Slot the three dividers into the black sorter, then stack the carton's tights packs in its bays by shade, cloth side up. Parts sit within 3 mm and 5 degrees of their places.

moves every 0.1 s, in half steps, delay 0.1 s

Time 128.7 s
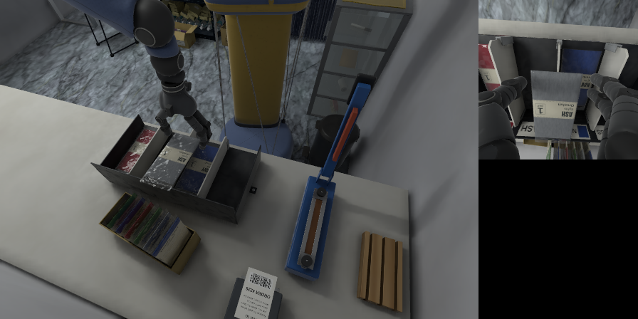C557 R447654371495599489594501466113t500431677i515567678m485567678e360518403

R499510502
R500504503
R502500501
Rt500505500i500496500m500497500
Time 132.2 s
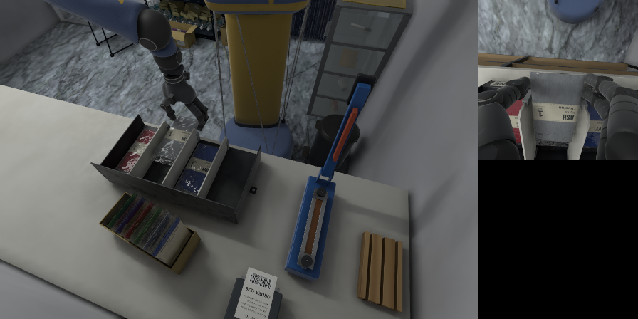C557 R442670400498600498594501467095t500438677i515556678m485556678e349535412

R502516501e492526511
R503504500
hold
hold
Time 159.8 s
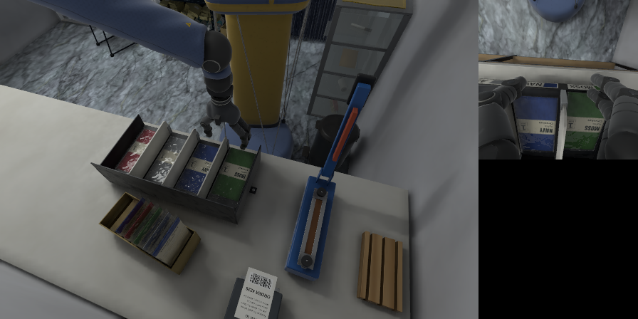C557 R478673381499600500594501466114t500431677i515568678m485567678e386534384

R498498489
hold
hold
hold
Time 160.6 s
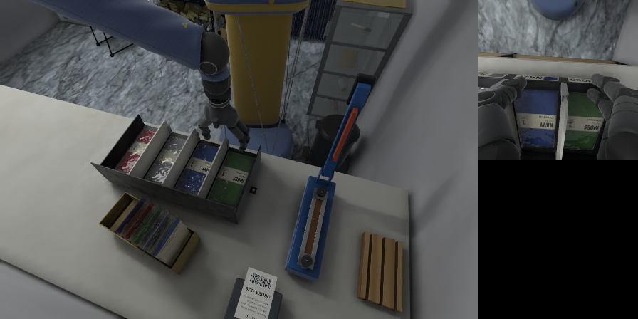C557 R477670379499600500594501466114t500431677i515568678m485567678e385533384

R504458508497498500500e495468504
R503450502494494498500e486466509
R498450489492490494500
R491452474487486491500
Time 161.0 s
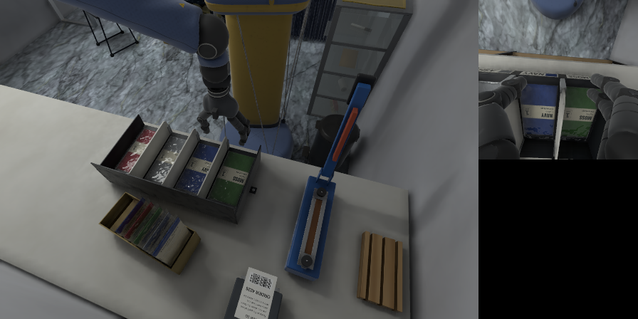C557 R478661379501600496595498470114t500431677i515568678m485567678e382525386

R484456461481480489500
R479458450477476488500
R472462446477474488500e414490561
R468462445475474487500e406496573
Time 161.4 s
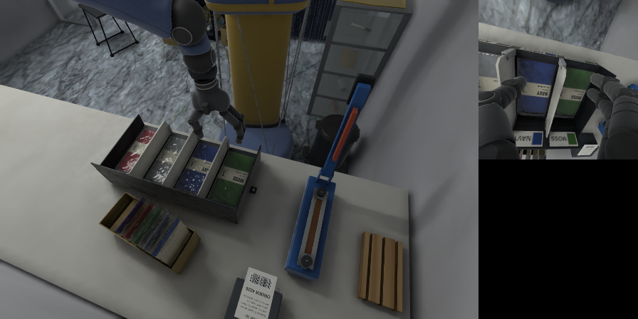C557 R474654371509598484598488484114t500431677i515568678m485567678e372522393

R461464445473474486500e397506586
R454468447473474486500
R446472449472474487500
R439474448471476489500
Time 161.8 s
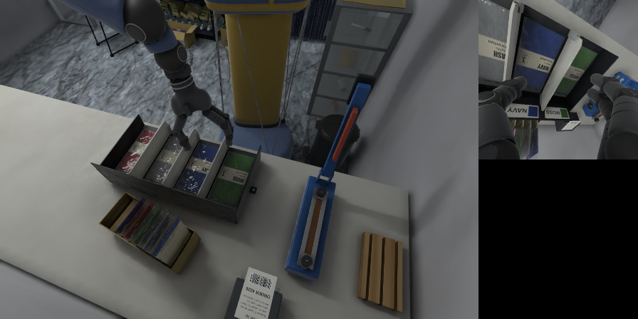C557 R465647359522593470597479507114t500431677i515568678m485567678e353522409

R434474448471476489500
R431478448471476489500e416530614
R429480449471476489500e425530611
R429480449472476487500e436528607
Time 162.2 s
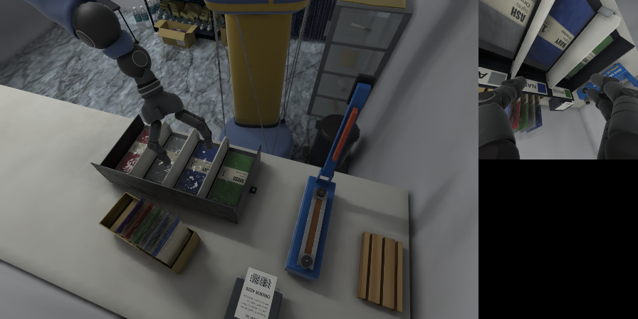C557 R451642347535583457593476528114t500431677i515568678m485567678e335528431

R430480447471476486500e447530595
R432484447469474488500
R437486447471476489500
R441494445471476489500
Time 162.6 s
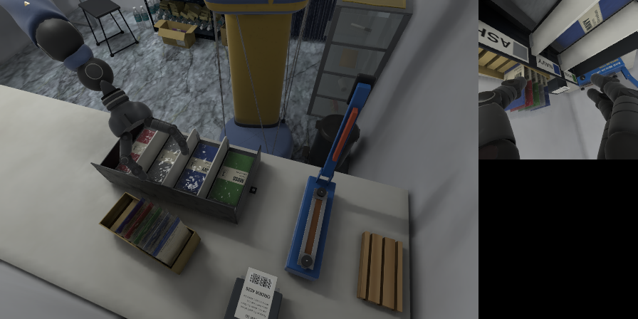C557 R436638336550571449584477550114t500431677i515568678m485567678e325532449

R448500443471474489500
R450506442471474489500e498526506
R459512444471476489500e507526487
R464516440471476489500e514530471
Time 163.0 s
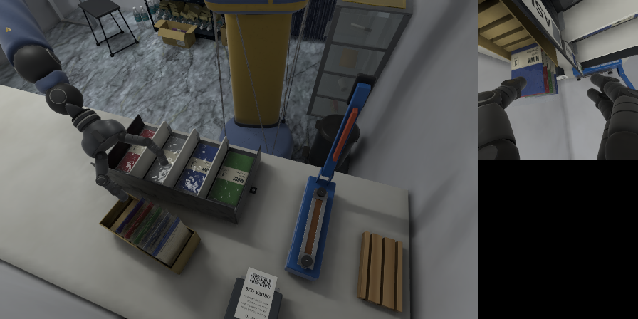C557 R425639324564556448571483568114t500431677i515568678m485567678e323537454

R469520441473476490500
R470524439473476490500
R474520447474478491500
R480518456479482492500
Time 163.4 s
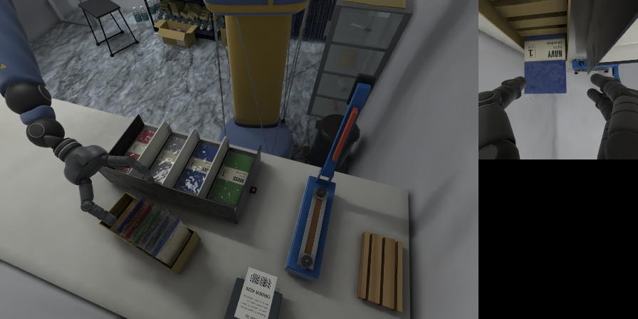C557 R418644310578540452555495584114t500431677i515568678m485567678e328546444

R485510470485488494500
R493504483490494497500
R499498494496498499500
hold
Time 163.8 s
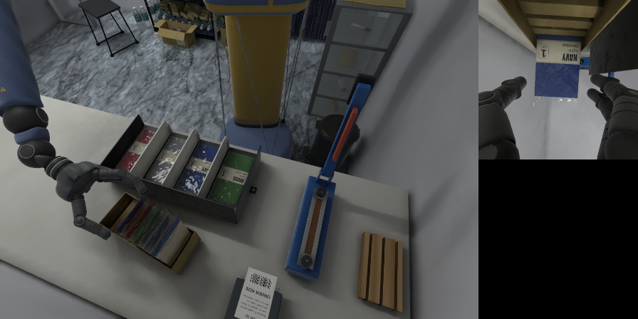C557 R415645305582534454549500587114t500431677i515568678m485567678e330550440

hold
R502498501
R502498501
R506500499
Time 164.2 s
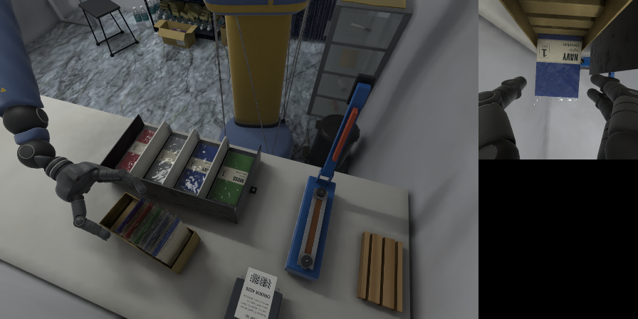C557 R415645305582534454549500587114t500431677i515568678m485567678e331551440

R512500497498500499500
R522504494
R528508488
R532508486498500499500
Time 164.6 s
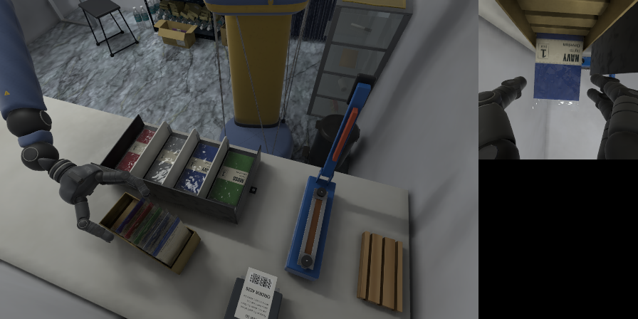C557 R419647303582534454549500587114t500431677i515568678m485567678e332553437

R530508485
R524506490
R515502496e512512487
R507500500e509508491
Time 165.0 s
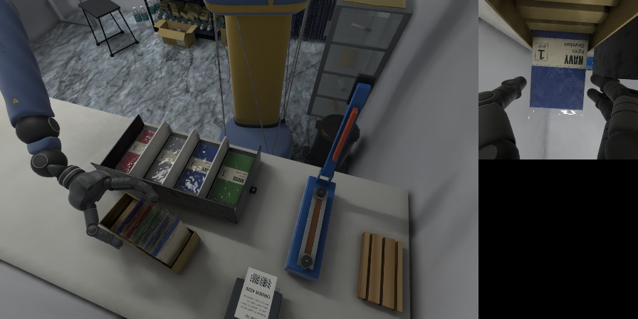C557 R423649301582533454549500587114t500431677i515568678m485567678e335555434

Re507504490
R503498502
Rt500508500i500495500m500496500
Rt500516500i500487500m500488500
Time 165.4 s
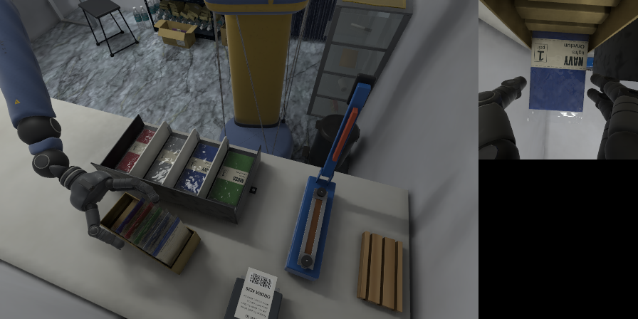C557 R423649300582533454549500587113t500432677i515567678m485567678e335554433

Rt500514500m500488500
Rt500508500i500487500m500488500
Rt500494500i500498500m500501500
Rt500499500i500495500m500500501
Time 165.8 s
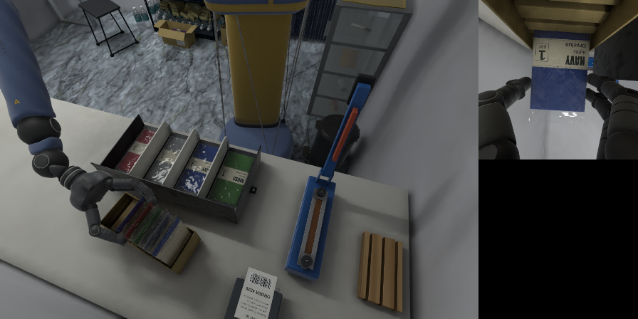C557 R423649301582533454549500587095t500439677i515559678m485556678e335554433

Rt500505500i500494500m500499500
Rt500509500m500495500
Rt500512500i500491500m500490499
Ri500490500
Rt500511500i500489500
Rm500494500
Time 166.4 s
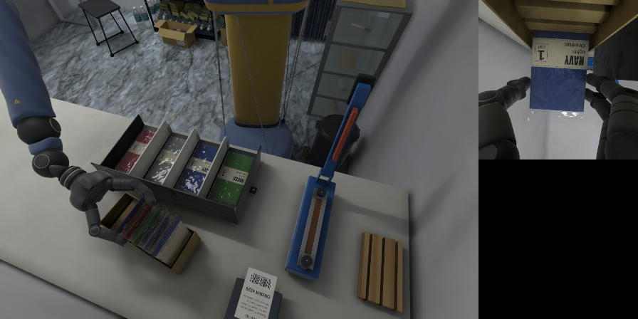C557 R423649301582533454549500587093t500440677i515557678m485554678e335554434

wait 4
R503494502
hold
hold
hold
R502486501
R502472501
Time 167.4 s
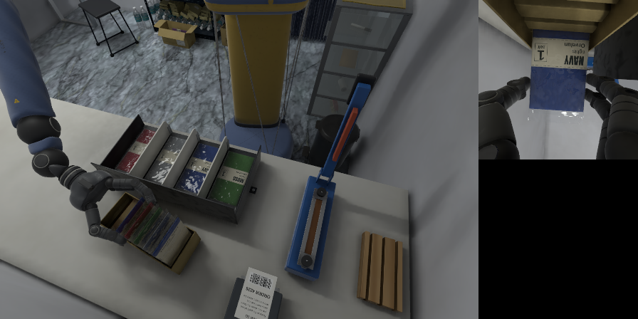C557 R423649301582533454549500587093t500440677i515557678m485554678e335554434

R502446501
R502426501501500498500
R500406503e483460520
R500400507503502502500e482450522
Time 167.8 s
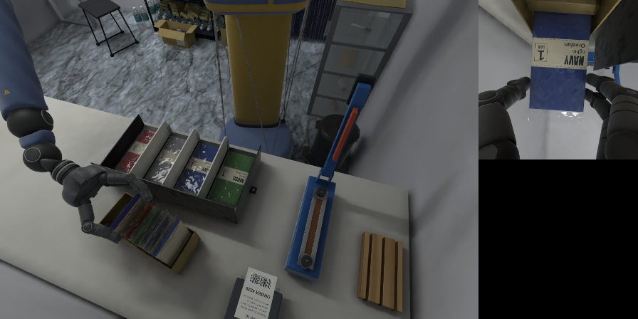C557 R423639300582532454549500587093t500440677i515557678m485554678e333550436

R502402511508504503500e480446528
R500412517514508505500
R499426522519512508500
R497434528525516510500
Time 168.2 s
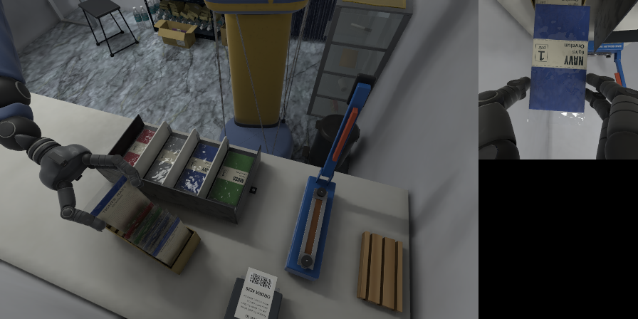C557 R423619303579538452554495584093t500440677i515557678m485553678e327536445

R498442530529516511500
R497448532531518512500e494448518
R501456533531518515500e496446512
R507464532531520515500e504452501
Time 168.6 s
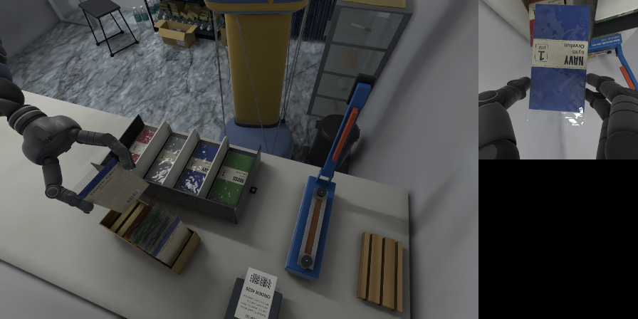C557 R421608309569553451565483574093t500440677i515557678m485553678e325525451

R513474527532520513500
R519486526532518513500
R524496525532518513500
R530506524532520513500
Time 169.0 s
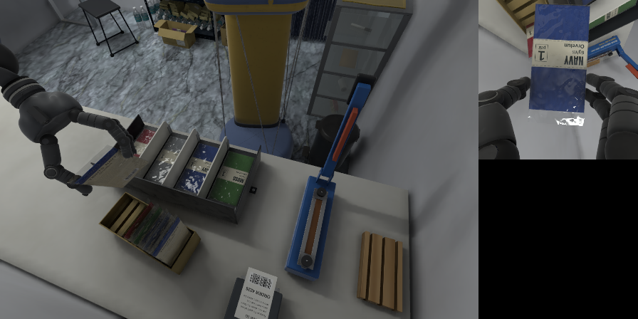C557 R423604315557569456576474559093t500440677i515557678m485553678e327517448

R535516523532520513500
R538522522529520514500
R539526521529520514500e544468435
R539526521532520513500
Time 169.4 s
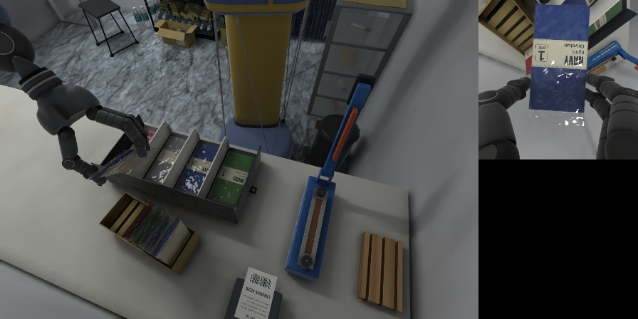C557 R429608319547581463585470543093t500440677i515557678m485553678e331513440

R539524521532520513500
R539526521532520513500
R540528519529520514500
R542532518529520514500
